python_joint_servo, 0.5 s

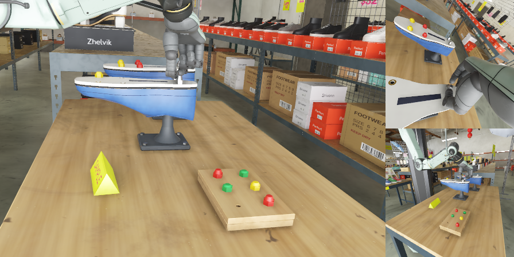R joints -64 18 93 32 -91 -54, 210 535 162, 0 0 -100, -57 82 0, 8, tips 22 37 129, 23 76 130, 8 52 89, -13 48 80. Torso joints 721. Base. Camera 932 64 297, -77 56 -29, 57 82 6
arm.servo_j([-1.119, 0.320, 1.628, 0.550, -1.592, -0.940])
arm.gripper.move(0.008)
arm.move_thumb(0.022, 0.037, 0.129)
arm.move_index(0.023, 0.076, 0.130)
arm.move_middle(0.008, 0.052, 0.089)
arm.move_ring(-0.013, 0.048, 0.080)
torso.move(0.721)
base.move(0.000, 0.000, 0.000)

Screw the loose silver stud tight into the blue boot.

arm.servo_j([-1.120, 0.312, 1.629, 0.546, -1.577, -0.932])
arm.gripper.move(0.001)
arm.move_thumb(0.022, 0.041, 0.129)
arm.move_index(0.023, 0.071, 0.130)
arm.move_ring(-0.013, 0.049, 0.079)
